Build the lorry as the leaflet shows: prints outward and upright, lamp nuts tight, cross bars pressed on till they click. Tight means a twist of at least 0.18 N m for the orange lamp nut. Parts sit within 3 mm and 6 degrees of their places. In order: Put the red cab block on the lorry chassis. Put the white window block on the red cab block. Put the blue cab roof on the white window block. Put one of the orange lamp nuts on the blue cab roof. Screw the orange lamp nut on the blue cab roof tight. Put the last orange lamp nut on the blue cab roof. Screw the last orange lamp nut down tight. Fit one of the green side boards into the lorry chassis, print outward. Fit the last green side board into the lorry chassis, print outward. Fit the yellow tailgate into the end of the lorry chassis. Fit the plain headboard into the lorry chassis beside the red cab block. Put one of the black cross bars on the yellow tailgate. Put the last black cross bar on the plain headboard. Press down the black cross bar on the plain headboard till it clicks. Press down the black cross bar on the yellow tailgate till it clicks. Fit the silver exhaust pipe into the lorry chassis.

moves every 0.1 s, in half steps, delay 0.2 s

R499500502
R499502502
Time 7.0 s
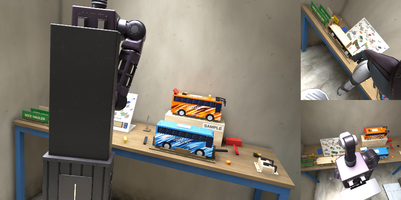C511 R408589546500600500500500600081t513490603i518589604m503590605r489590602l476588586e467551489

R501504506500496500500
R507510512501490498500e517506521
R513516520501484496500e529512536
R520522532502480494500e540514552
R527528542500474493500e551512565
R540532552499470490500e564508581
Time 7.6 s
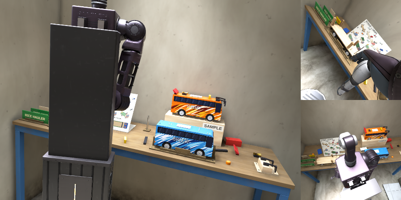C511 R410592550503600501490499600081t513490603i518589604m503590605r489590602l476588586e473553495

R555534565499468487500e574502594
R574532580499468483500e585492607
R593526592496468481500e593476614
R611516604494472477500e598458617
R629500614492476476500e602440618
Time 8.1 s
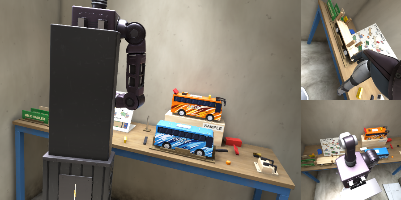C511 R427600567515599502464503593081t513490603i518589604m503590605r489590602l476588586e492552519

R647480623491482477500e607422614
R660458624490490479500e608402602
R668434620490498482500e604388585
R672410613491506485500e602374567
R670388602492512490500e596368547
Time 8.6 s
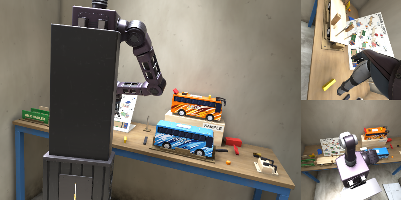C511 R466593597533594498454518587081t513490603i518589604m503590605r489590602l476588586e519531545

R662370585494516498500e590368523
R654358568497520505500e584372500
R639354546500524512500e575380480
R623352531503524517500e566390465
R606358517507522522500e557406454
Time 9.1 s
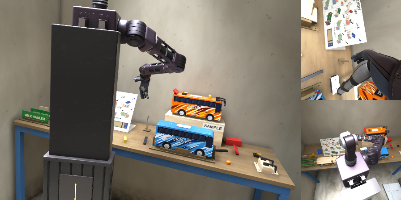C511 R506561617533594489467522592081t513490603i518589604m503590605r489590602l476588586e541498549

R589370506509520523500e547424447
R576382497511520524500e539440444
R560396492511518524500e532456444
R548412489512514522500e527466448
R534432489511510519500e519476460
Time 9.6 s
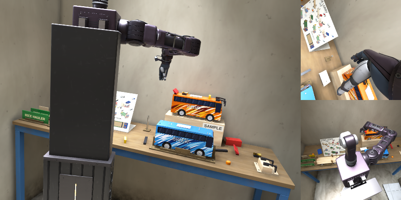C511 R530527618509599494482507598081t513490603i518589604m503590605r489590602l476588586e552480536

R525450490508508513500e515484467
R514468493504504508500e509490479
R505484496502502504500
hold
hold
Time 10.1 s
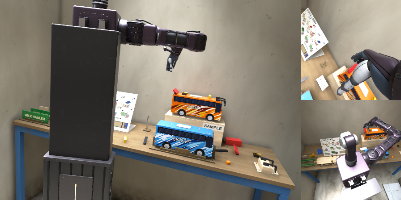C511 R535518617500600500486500599081t513490603i518589604m503590605r489590602l476588586e555476529

hold
hold
hold
R494498498
hold
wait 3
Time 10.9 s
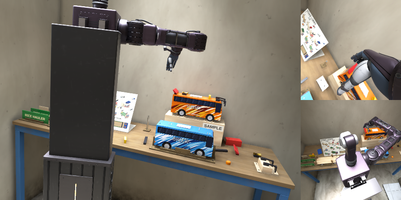C511 R534518617500600500486500599081t513490603i518589604m503590605r489590602l476588586e555476529

B501496498
B504489495
B507480491
B509472488
B511465485
B513459482
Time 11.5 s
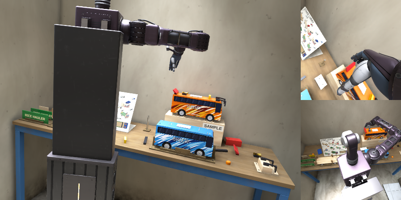C511 R546518617500600500489500599081t513490603i518589604m503590605r489590602l476588586e563476529

B514453479
B516448477
B517444475
B518442474
B518440473
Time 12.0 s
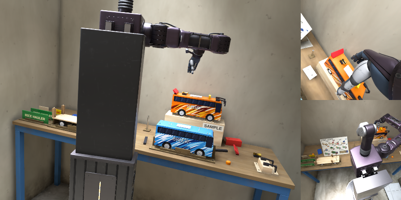C511 R583518615500600500497500600081t513490603i518589604m503590605r489590602l476588586e591476527

B518441474
B517441474
B517443475
B517446476
B516451478
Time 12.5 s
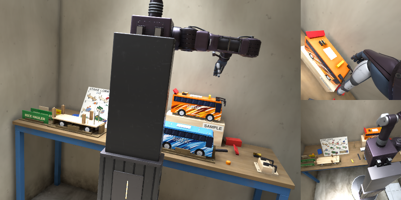C511 R621518611500600500505500600081t513490603i518589604m503590605r489590602l476588586e624476521

B514455480
B512461483
B510468486
B508476489
B505483492
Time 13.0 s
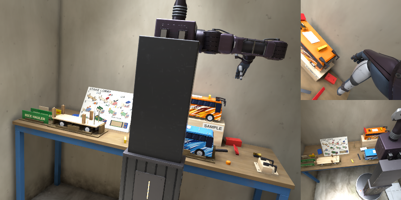C511 R651518605500600500512500599081t513490603i518589604m503590605r489590602l476588586e648476515

B503491496
hold
hold
hold
hold
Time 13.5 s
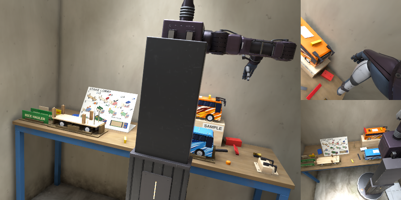C511 R656518604500600500513500599081t513490603i518589604m503590605r489590602l476588586e653476514

hold
hold
R497502501
R494510501e500512500
R494518501e500522500
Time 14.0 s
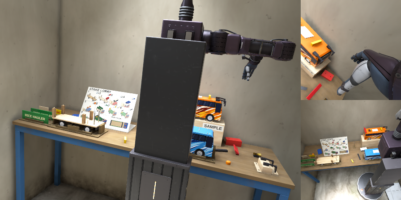C511 R657518603500600500513500599081t513490603i518589604m503590605r489590602l476588586e653476514

R496526499e501530498
R498532499e501534498
R498542499e499542497
R498548499e501546498
R496554499e501548498
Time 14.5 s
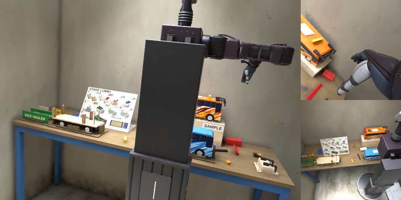C511 R657526604500600500513500599081t513490603i518589604m503590605r489590602l476588586e653483514

R496552499e501548498
R496550499e501550498
R498548499e501550498
R498546499e500548500
R498544499e500546500
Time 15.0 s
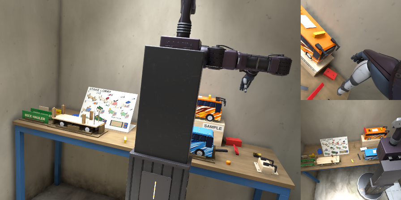C511 R657539603500600500513500599081t513490603i518589604m503590605r489590602l476588586e653496514

R497544501e500546500
R497546501e500548500
R496546499e500548500
R497544498e501548498
R498546499e501548498
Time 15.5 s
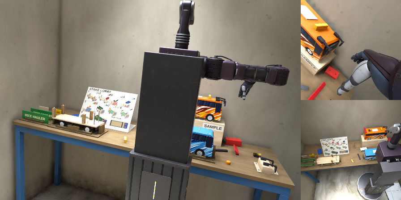C511 R657552604500600500513500599081t513490603i518589604m503590605r489590602l476588586e653508514

R498548499e500550500
R497548501e500550500
R496548499e500550500
R497548501e500548500
R498546499e500546500
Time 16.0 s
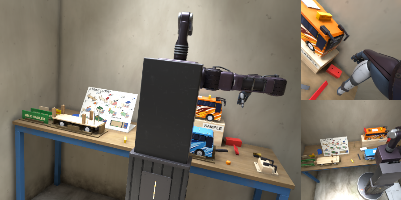C511 R657564604500600500513500599081t513490603i518589604m503590605r489590602l476588586e653520514

R498542499e500544500
R496542499e501544498
R496546499e500546500
R497546501e500548500
R498544499e500548500
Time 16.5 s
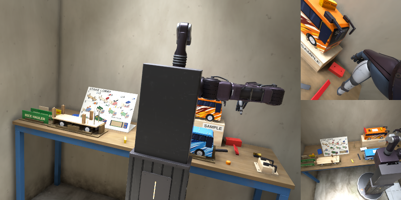C511 R657575603500600500513500599081t513490603i518589604m503590605r489590602l476588586e653532514

R498544499e500548500
R498544499e501548498
R497548501e500548500
R497548501e500548500
R498546499e500548500
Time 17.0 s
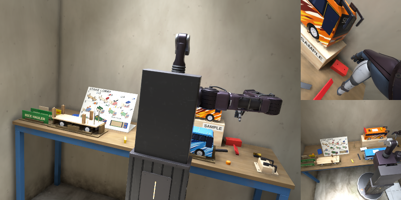C511 R657588604500600500513500599081t513490603i518589604m503590605r489590602l476588586e653544514

R498544499e501548498
R498546499e501548498
R497544501e500548500
R497536501e500546500
R497528501e500538500
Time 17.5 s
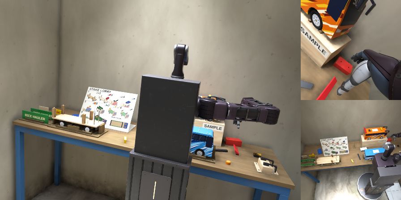C511 R657600604500600500513500599081t513490603i518589604m503590605r489590602l476588586e653556514

R498520499e501526498
R498512499e501514498
hold
hold
R497500501t500501500i500499500m500499500r500499500l500499500
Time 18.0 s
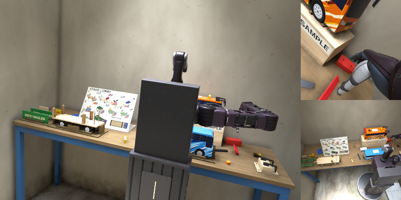C511 R657604603500600500513500599081t513490603i518589604m503590605r489590602l476588586e653562514

R502506511t500505501i500495501m500495500r500495500l500497502
R507512526t500504501i500495501
R516524551t500504501m500495500r500496500
R525534571500498500500t500507501i500496501m500500501r500498500l500498501
R530542585500496500500t500501500i500499500m500499500
R531546587501494498500
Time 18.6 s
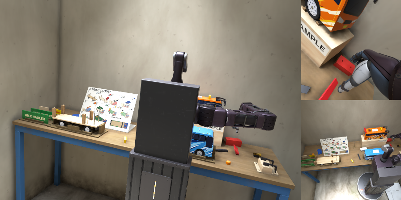C511 R660608612499600500513501599076t513495605i518583605m503584605r490585602l476585588e652563523

R524550569501494498500
R514550545501496498500t500499500i500501500
R506540520
R501526506
R498512499
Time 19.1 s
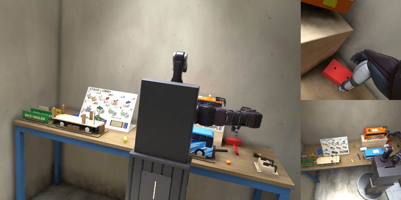C511 R666619627500600499509501600076t513495604i518583605m503584605r490584602l476584588e646569541

R498504499
hold
hold
hold
R498510496
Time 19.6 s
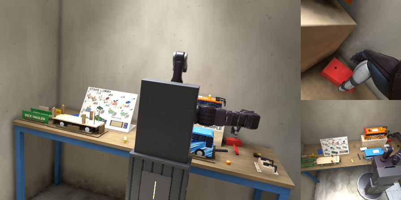C511 R666622627500600500509500600076t513495605i518584605m503584605r490584602l476584588e646570541

R498524496
R499540497
R498544499503498499500
R498538499
R498526499
R498512499
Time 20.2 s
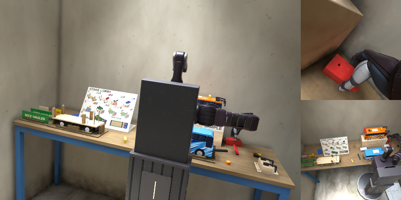C511 R666631627500600501508499600076t513495605i518584605m503584605r490584602l476584588e645575541

hold
hold
Rt500505500i500495500m500495500r500495500l500499501
hold
Rm500495500r500495500l500498501
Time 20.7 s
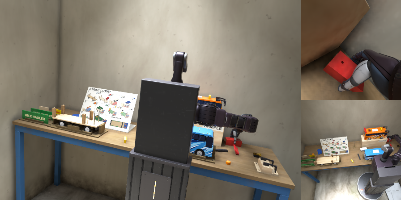C511 R666632627500600501508499600071t513498605i518581606m503581605r490582602l476584588e645575542

Rt500504500i500496500m500495500r500495500l500496502
Rt500504500i500496500m500495500r500495500l500495502
Rt500504500i500496500m500495500r500495500l500495502
Rt500504500i500496500m500495500r500495500
Rt500504500i500496500m500495500r500495500l500492501
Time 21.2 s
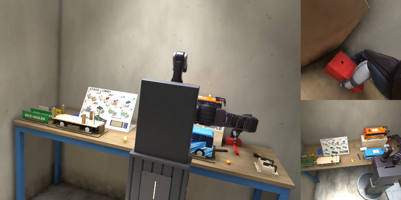C511 R666632627500600501508499600059t513503605i518575606m503575605r490575602l476578591e645575542

Rt500504500i500496500m500495500r500495500l500494501
Rt500499500i500496500m500499500r500495500l500495500
Ri500496500m500501500r500501500l500496500
Rt500506500i500499500m500498500r500499500l500497500
Rt500520498i500494499m500495499r500499500
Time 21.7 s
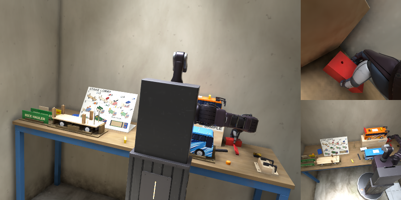C511 R666632627500600501508499600055t513503605i517570606m503571605r490570602l477569592e645575542

Rt501531496i500488499m500492499r500496500
Rt501532494i500485498m500492498
Rt501532493i500483498m500489498r500495499
Rl501498500
Rt500531493
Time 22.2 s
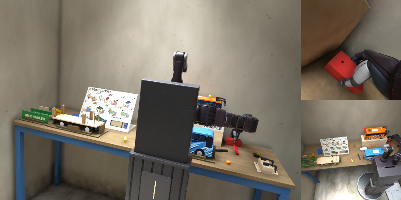C511 R666632627500600501508499600050t514508605i518571605m503570605r489569602l476569592e645575542

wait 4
Rt498531493
R497496498
Re502494501
hold
hold
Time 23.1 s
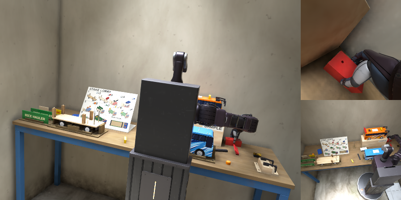C511 R666632627500600501508499600050t514507605i518570605m503570605r489569602l477568592e645575541

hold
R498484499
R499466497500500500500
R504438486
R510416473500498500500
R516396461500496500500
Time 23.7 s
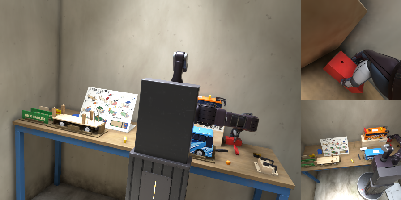C511 R667627626500600501508499600050t514507605i518570605m503570605r489569602l477568592e646572540

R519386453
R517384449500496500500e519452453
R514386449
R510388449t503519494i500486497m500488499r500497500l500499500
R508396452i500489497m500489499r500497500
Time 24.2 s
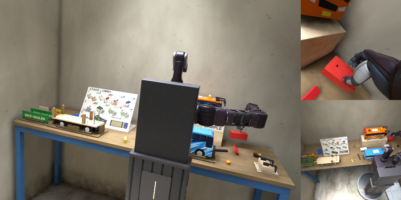C511 R671602616500600501505499600014t512532600i518556604m503561604r490566601l477567592e651561528

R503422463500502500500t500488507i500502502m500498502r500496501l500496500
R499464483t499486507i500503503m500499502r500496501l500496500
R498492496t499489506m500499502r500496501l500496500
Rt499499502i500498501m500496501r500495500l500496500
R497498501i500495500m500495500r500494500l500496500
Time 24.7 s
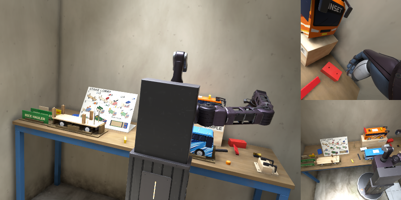C511 R673584608500600501506499600010t513531603i518552605m503553605r490561602l477563592e652557523

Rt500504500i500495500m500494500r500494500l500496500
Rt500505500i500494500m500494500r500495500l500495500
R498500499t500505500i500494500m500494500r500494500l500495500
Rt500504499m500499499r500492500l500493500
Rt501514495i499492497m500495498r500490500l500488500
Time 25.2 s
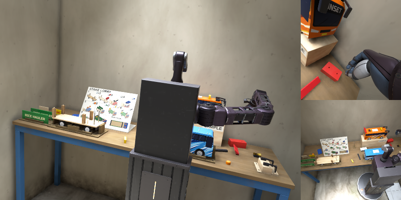C511 R673584608500600501506499600000t513534605i518546606m503545606r490553602l477557592e652557523

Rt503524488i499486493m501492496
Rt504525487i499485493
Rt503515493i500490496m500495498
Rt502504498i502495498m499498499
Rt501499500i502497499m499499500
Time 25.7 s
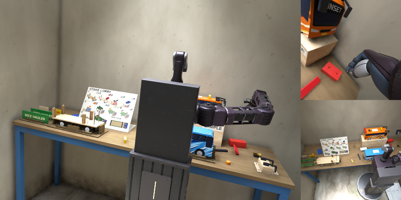C511 R673584608500600501506499600000t511540603i516545606m504542605r490542602l477544592e652557523

R496504502t500495501i500501501m500503501r500504501l499503501
R497512508t500480503i501517503m499518503r499514503l497513502
R498532518t500463502i501529502m498534502r499531502l498529500
R496552528500502500500t500461500i500532500m501537499r500533500l500531497
R495574537i499526497r501524498
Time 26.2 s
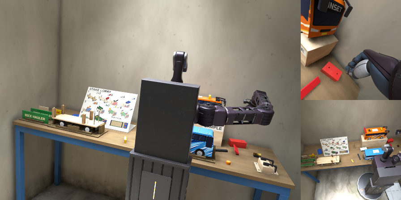C511 R673586609500600501506499600011t512528605i519552608m502551607r489550604l475551594e652558525

R496590543498502499500r501512498l501514495
R496598543r500508498l502508497
R497594537t501499500i499502499
R498580525
R498568513
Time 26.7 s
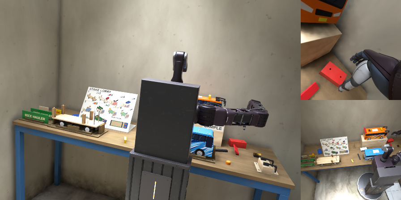C511 R672609620500600500507500600076t512495604i518584605m503583605r489583603l476584588e649566534

R498550503
R497532501
R498516499
hold
hold
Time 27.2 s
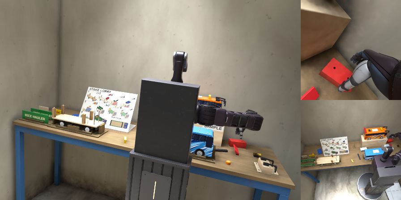C511 R672621622500600500507500600076t513495605i517584605m503583605r489584602l477584588e648571537

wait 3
R497510498e500498500
R495524497
R497538498
R496546499
R496538499
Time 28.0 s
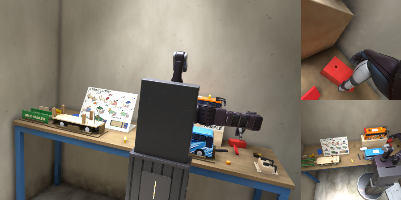C511 R672626621500600500507500600076t513495605i517584605m503583605r489584602l477584588e648572537

R496526499
hold
R498502499
hold
Rt500505500i500495500m500495500r500495500l500496502
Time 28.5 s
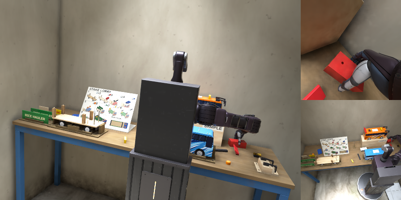C511 R672632621500600500507500600076t513495605i517584605m503583605r489584602l477584588e647575538

hold
Ri500495500m500495500l500496502
Rt500504500i500495500m500495500r500495500l500496502
Rt500504500i500495500m500495500r500495500l500496502
Rt500504500i500495500m500495500r500495500l500496501
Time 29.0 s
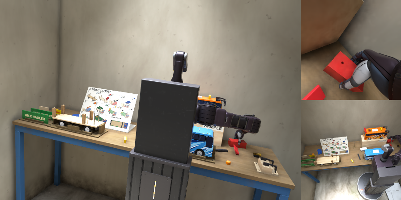C511 R672632621500600500507500600065t513500605i517578605m504577605r489578602l477579590e647575538

Rt500504500i500495500m500495500r500495500l500495501
Rt500504500i500495500m500495500r500495500l500495500
Rt500504500i500495500m500495500r500495500l500498499
Rt500499500i501499500m500495500r500495500l500502499
Rt500506500i500497500m500499500r500495500l500505499
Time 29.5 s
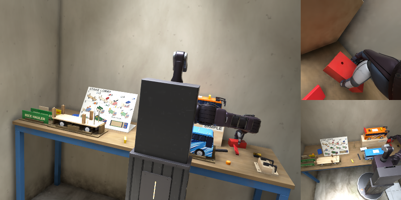C511 R672632621500600500507500600053t513504605i517570605m504570605r489570602l477570593e647575538

Rt500519498i500492499m500497499r500498500l500502500
Rt501532495i500486498m500495498r500497500
Rt501532494i500485498m500493498l500499500
Rt501532494i500482498m500490499r501496499
Rm500490499
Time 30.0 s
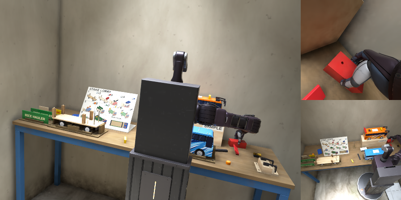C511 R672632621500600500507500600050t514507605i518570605m503570605r489570602l477573592e647575538

hold
Rl500499500
hold
R498496499
R498486499
R497470498
R496442495
R497416491500498500500
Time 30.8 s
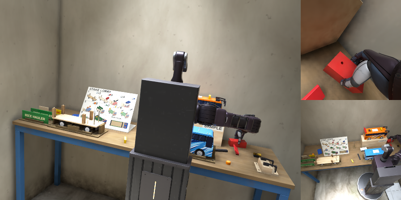C511 R672629621500600500507500600050t513506605i518569605m503569605r490569602l477572592e647574537

R497396483500496500500
R497384476500496500500
R493380467500496500500e516450465
R490386460500496500500
R490392453
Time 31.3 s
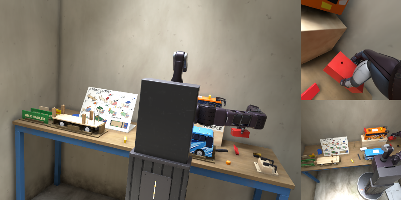C511 R672605617500600500505500600050t513506605i518569605m503569605r490569602l477572592e650564531

R491400451500500500500
R491420456499504502500
R491438463
R493458474500504500500
R494474484t500532493r500496500l500499500
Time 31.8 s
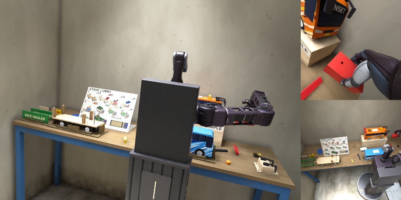C511 R670583606500600500506500600050t513506605i518569605m503569605r490569602l477572592e652557521

R496488492500502500500
hold
hold
hold
hold
hold
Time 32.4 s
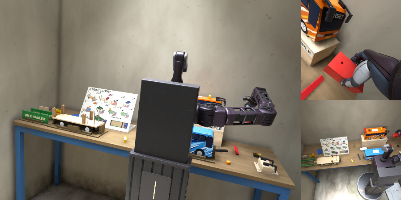C511 R669580604500600500507500600050t513507605i518570606m503570605r489570602l477571592e653556520

B499503499
B497508498
B495515495
B494521493
B492527491
B490532490
B488538489
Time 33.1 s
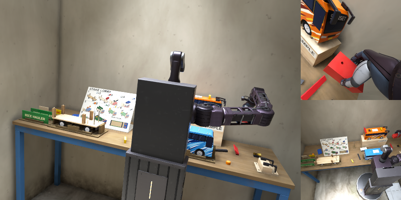C511 R664580602500600500509500600050t513507605i518570606m503570605r489570602l477571592e644556517

B486544487
B485548485
B484553483
B483557482
B481561481
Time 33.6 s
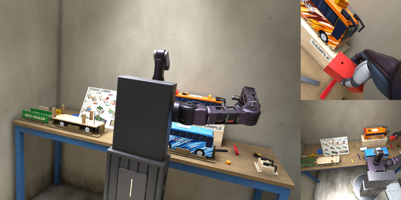C511 R646580595500600500513500599050t513507605i518570606m503570605r489570602l477571592e621556511

B480565480
B480567479
B479569479
B478571478
R498498499 B478573477
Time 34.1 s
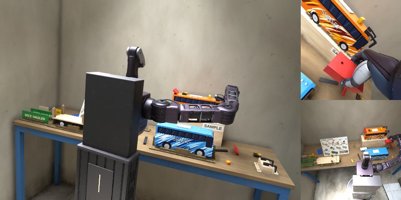C511 R618579587500600500520500598050t513507605i518570606m503570605r489570602l477571592e586556505

B478575477
B478575477
B477575477
B478573477
B478573477
